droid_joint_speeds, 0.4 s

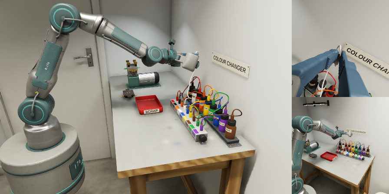R joints -13 22 102 145 30 22, 751 247 273, 85 51 -14, 52 -84 12, 8. Torso joints 36. Base. Camera 577 -801 506, -7 92 -39, 100 6 -4

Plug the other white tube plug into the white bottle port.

[0.12, 0.47, 0.05, -0.07, 0.79, 0.06, 1.00, 0.000, 0.000, 0.000, 0.000]
